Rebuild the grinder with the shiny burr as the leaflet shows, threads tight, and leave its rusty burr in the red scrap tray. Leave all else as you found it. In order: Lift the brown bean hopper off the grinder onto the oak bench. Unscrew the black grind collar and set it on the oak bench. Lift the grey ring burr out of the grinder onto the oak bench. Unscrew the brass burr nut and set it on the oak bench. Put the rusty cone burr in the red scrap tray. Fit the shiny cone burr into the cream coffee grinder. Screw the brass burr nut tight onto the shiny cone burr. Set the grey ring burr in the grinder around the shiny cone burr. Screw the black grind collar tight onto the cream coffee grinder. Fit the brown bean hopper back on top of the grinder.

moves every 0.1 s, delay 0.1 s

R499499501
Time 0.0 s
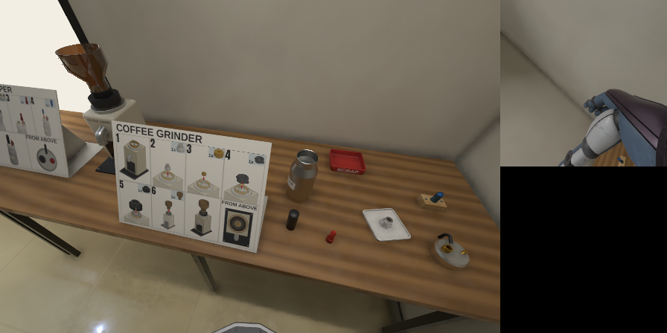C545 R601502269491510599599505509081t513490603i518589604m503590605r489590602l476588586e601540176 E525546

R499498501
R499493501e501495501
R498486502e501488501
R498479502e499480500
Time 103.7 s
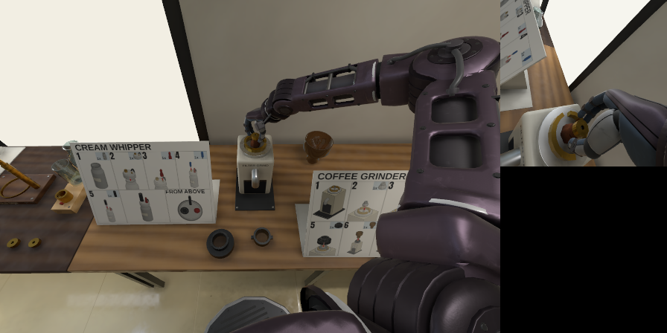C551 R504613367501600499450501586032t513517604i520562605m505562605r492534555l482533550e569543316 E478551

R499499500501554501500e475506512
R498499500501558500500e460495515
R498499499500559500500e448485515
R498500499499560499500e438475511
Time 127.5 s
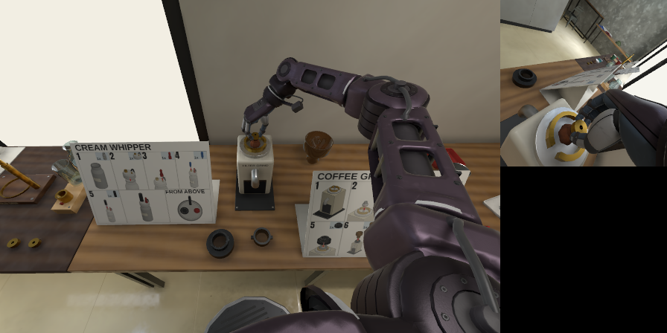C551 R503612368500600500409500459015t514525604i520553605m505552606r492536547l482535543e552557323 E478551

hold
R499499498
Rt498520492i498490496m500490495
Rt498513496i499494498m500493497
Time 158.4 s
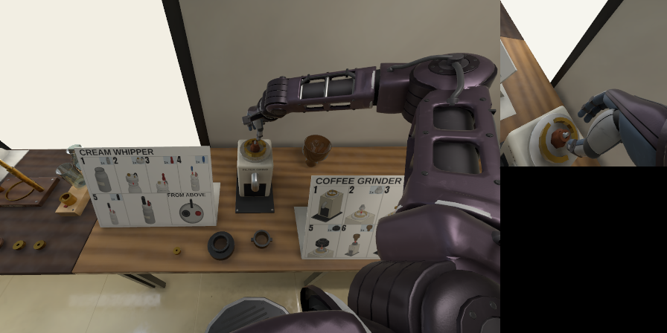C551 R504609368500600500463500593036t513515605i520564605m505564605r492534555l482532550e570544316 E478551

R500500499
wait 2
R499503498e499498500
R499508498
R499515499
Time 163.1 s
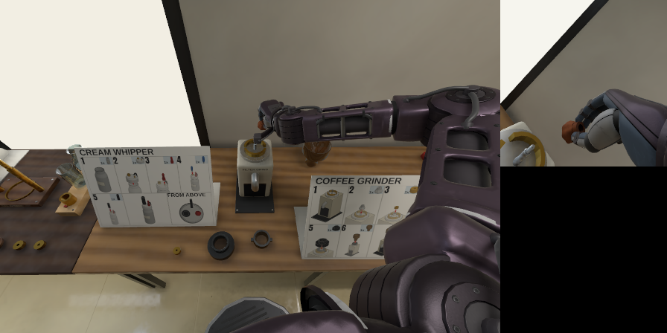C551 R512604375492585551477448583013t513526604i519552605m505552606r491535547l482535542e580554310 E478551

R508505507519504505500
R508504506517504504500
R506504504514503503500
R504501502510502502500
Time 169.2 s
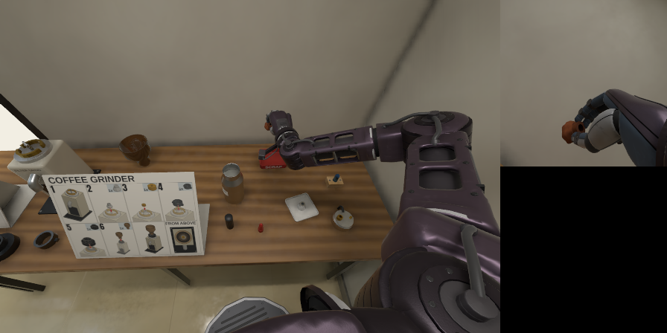C551 R518619384491575565489434574013t513526604i521551605m505552606r491536547l482535542e575566312 E478551

R508552520485504501500e478514510
R509554520484504501500e477518508
R509553520484504501500e473520508
R508552518485504501500e469522507
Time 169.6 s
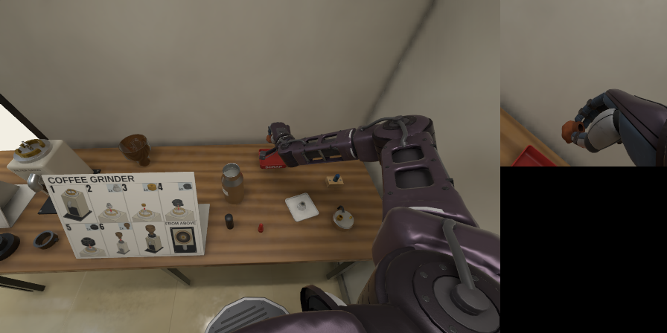C551 R521637390493586551493449586013t513526604i521551605m505552605r491536547l482535542e568571315 E478551

R506547515488503501500e468524505
R504540510492502501500e471525501
R502529505495501500500
R501517501
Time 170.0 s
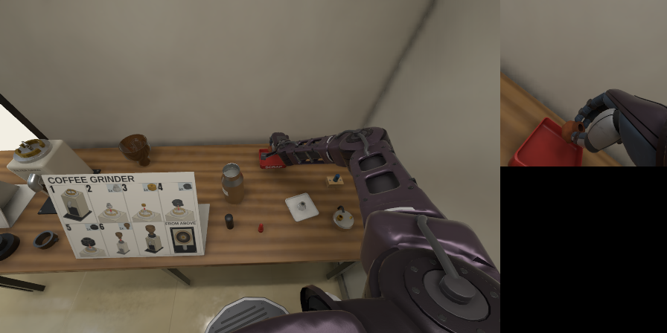C551 R524657396492593535497464593013t513526604i521551605m505552605r491536547l482535542e556580317 E478551

R501507499
hold
hold
hold
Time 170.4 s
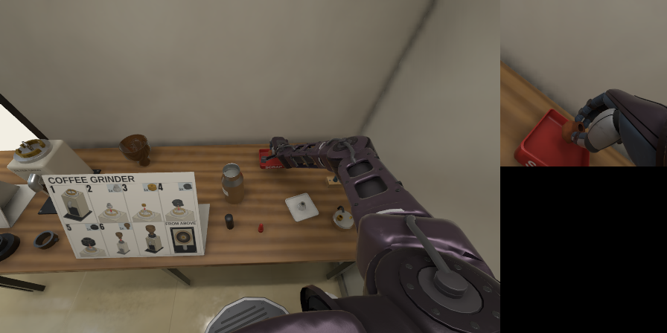C551 R524662397493594534498466594013t513526604i521551605m505552605r491536547l482535542e553584316 E478551

hold
R501502500
R503507500
R505515500
R505521500
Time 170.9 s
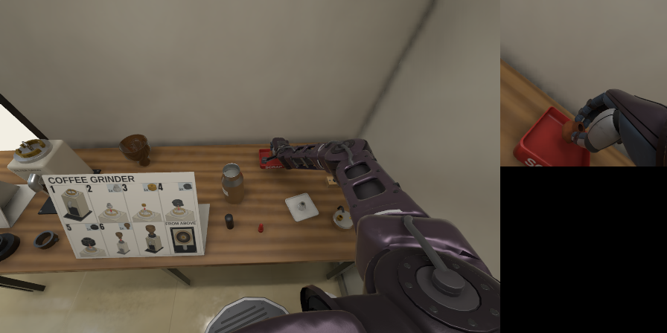C551 R525664397493594534498466594013t513526604i521551605m505552605r491536547l482535542e552586316 E478551

R504523500
R502520499
R501512498
R500506498
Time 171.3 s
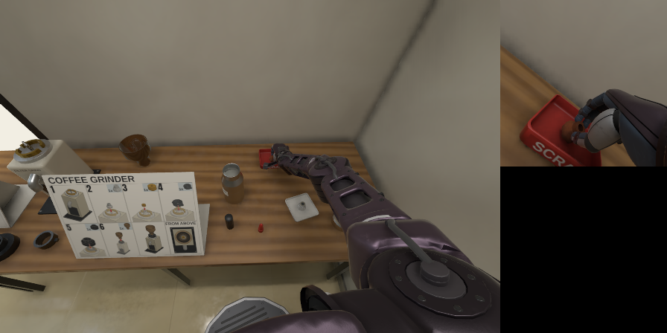C551 R527673398493594533498466594013t513526604i521551605m505552605r491536547l482535542e544595312 E478551

hold
hold
hold
Rt501510497i498495498m500494497
Rt500503499i499498499m500498499
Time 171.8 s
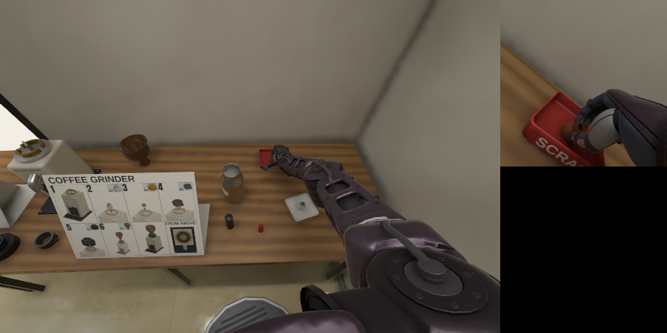C551 R527674398493594534498466594013t513526604i521551605m505552605r491536547l482535542e542598311 E478551

Rt500499500i500501500m500501500
Rt500497500i501503500m500503500
Rt500495500i501505500m500505500
Rt500487500i500514500m500514500r500500501l501498502
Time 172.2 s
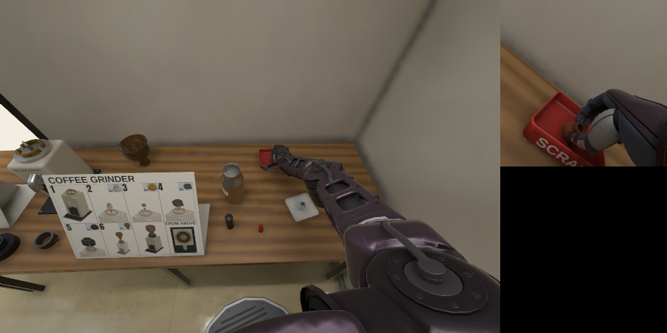C551 R527674398493594534498466594016t513524604i521553605m505553606r491536547l482535542e542598311 E478551

Rt500489500i499511501m500511500r500498505l500498505
Rt500493500r500499504l500499503
Rl500499505
Rt500498500r500498503
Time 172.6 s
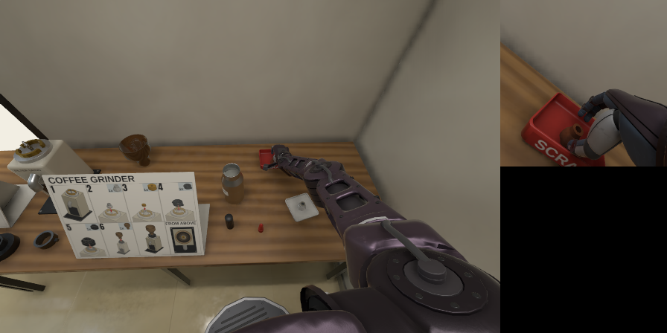C551 R527674398493594534498466594038t512514604i520565606m505565605r492535551l482533546e542598311 E478551

Rr500498503
Rt500497500
Rr500500501l500500501
Rr500501501
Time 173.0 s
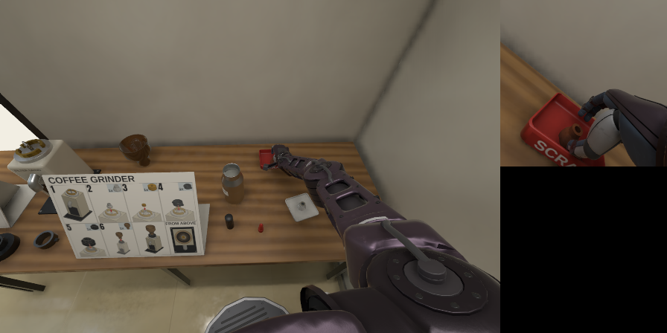C551 R527674398493594534498466594039t513514604i520566606m505566605r492533554l482532549e542598311 E478551

R499498498t500497500
R499495499r500501501
R499491499t500497500
R500485499t500499500
R500480497500501500500t500501500
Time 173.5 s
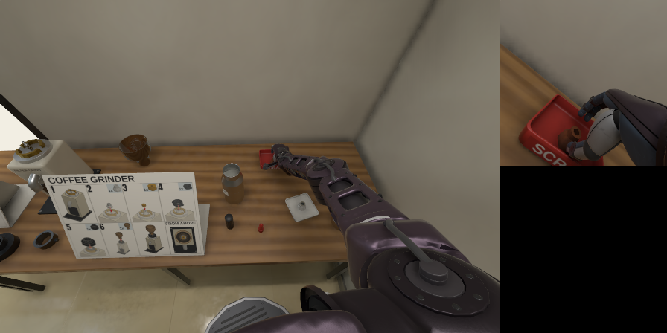C551 R527672398493594534498466594042t512511604i520566606m505566605r492534555l482532550e546594313 E478551

R503477491499502500500t500502500e528469510
R506478482497504500500
R511484469494508501500
R514489458492510501500
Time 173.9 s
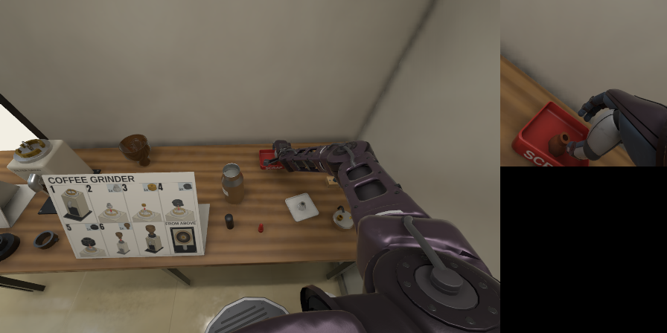C551 R528664393494595532502468595041t513513604i520566606m505566605r492534555l482532550e558582316 E478551

R516492451491512500500
R517493448491513500500e531481492
R517495448491513500500e528484490
R517496447491513501500e527487488
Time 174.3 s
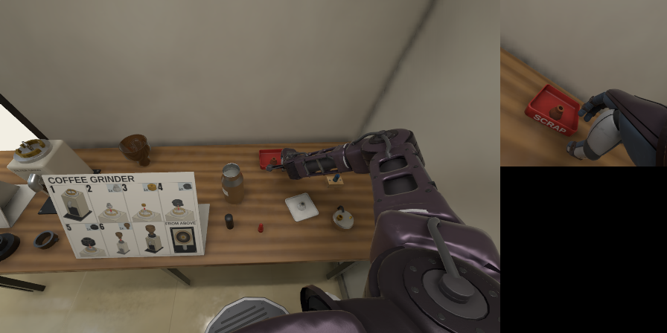C551 R534661377498597523516478596040t513513604i520566606m505566605r492534555l482532550e568576313 E478551

R517495447491513501500e525490487
R517495448490513501500
R517497450491513500500
R516500454491512500500
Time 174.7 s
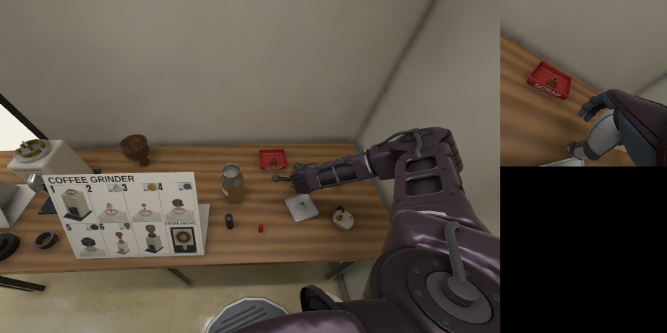C551 R541659355500599511533490594040t513513604i520566606m505566605r492534555l482532550e579572308 E478551

R512505463493510500500
R509509473495507500500
R504511485497504500500
R501509494e497502502
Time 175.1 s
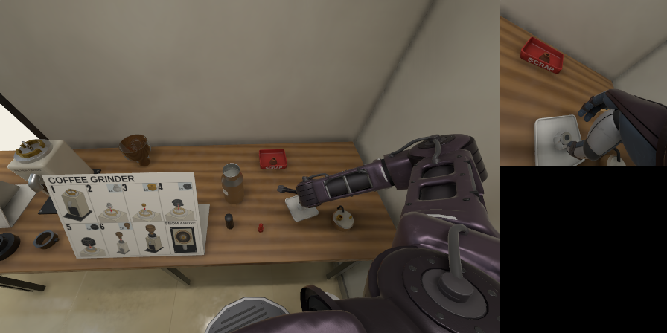C551 R547661340500600501546499589040t513513604i520566606m505566605r492534555l482532550e584572304 E478551

R499506498
hold
hold
R500499500
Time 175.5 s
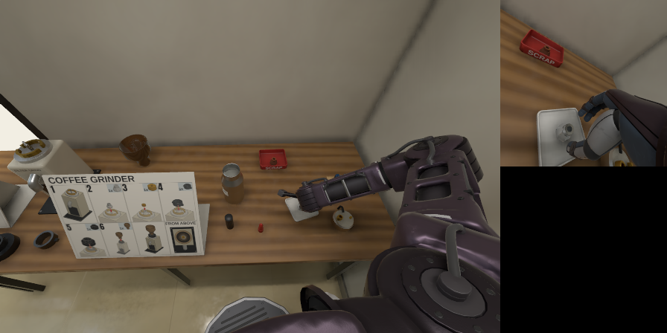C551 R547664338500600500547500588040t513513604i520566606m505566605r492534555l482532550e583573305 E478551

hold
R500501501t500503500i500497500m500498500
R501504502t500508499i500495499m500496499r500500499l501501499
R502510504t500503500i500498500m500498500r500499500l501500500
R503517506t500499500r500500501
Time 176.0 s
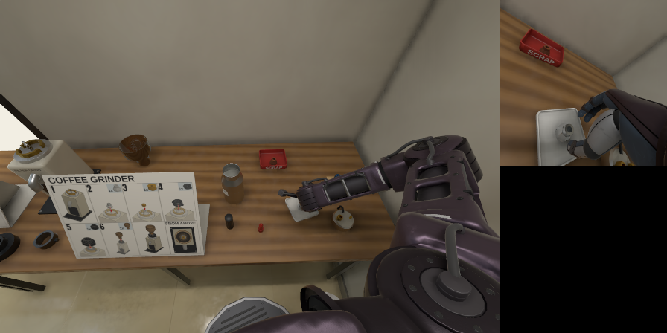C551 R548665339500600500547500588033t513517604i520562605m505563605r492534555l482533550e582574305 E478551

R503521505r500500501
R502521503
R501516502
R500510501
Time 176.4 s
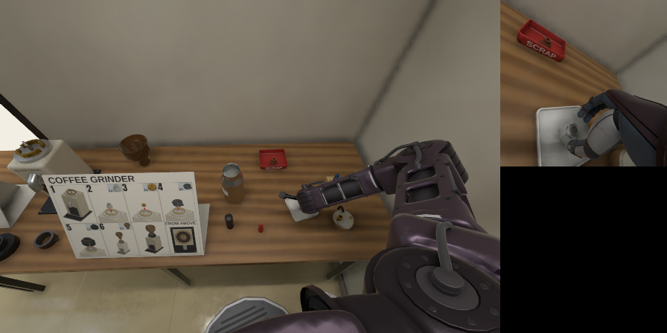C551 R549673341500600500547500588036t512515604i520563606m505563605r492534556l482532550e579578306 E478551

hold
R499501499
hold
hold
hold
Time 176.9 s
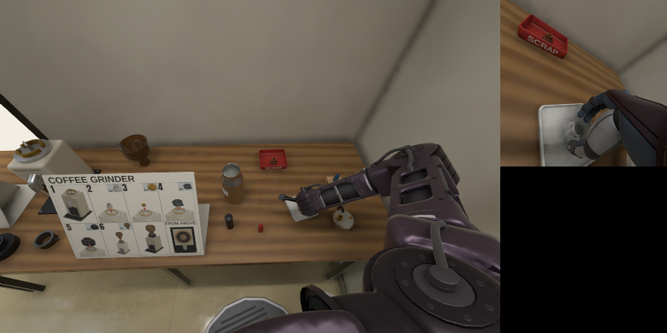C551 R549675341500600500547500588036t512515604i520563606m505563605r492534556l482532550e578579306 E478551

Rt500505500i500494500m500495500
R499499499
Ri500493500m500495500
Rt500504500i500493500m500495500
Ri500493500m500495500
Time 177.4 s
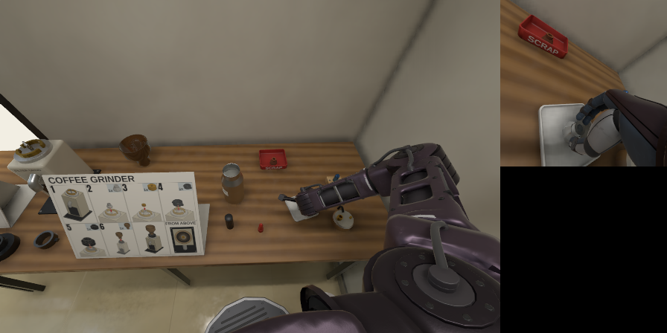C551 R549675341500600500547500588025t513519604i520556606m505558605r492534556l482532550e578579306 E478551

Rt500504500i500493499m500495500
R499500499t500504500i500493499m500495500
Rt500504500i500494500m500495500
Rt500499500i499499500m500494500
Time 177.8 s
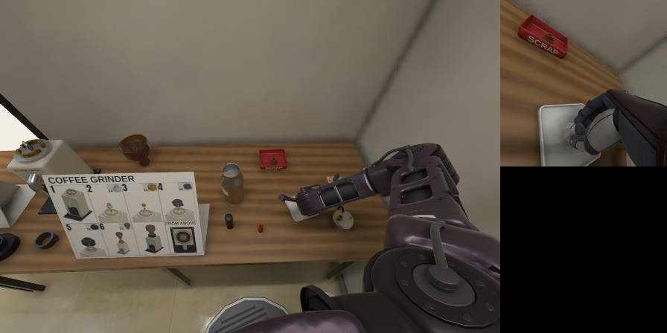C551 R549675341500600500547500588015t512523605i521549606m505552606r492534556l482532550e578579306 E478551

Rm500494500
Rt501507499i499496499m500498499r500500499
Rt501513497i499494498m500498498r500500497l500500498
hold
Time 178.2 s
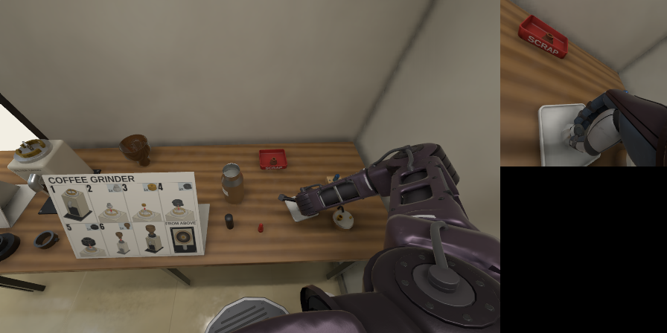C551 R549675341500600500547500588014t512522605i520548606m506550606r492534555l482532550e578579306 E478551

Rt501512497i499494498m499496498l501500498
Rr500500498l501500498
Rr500500498
Rr500500498l500500498
hold
Ri498493498r500500498l500500498
hold
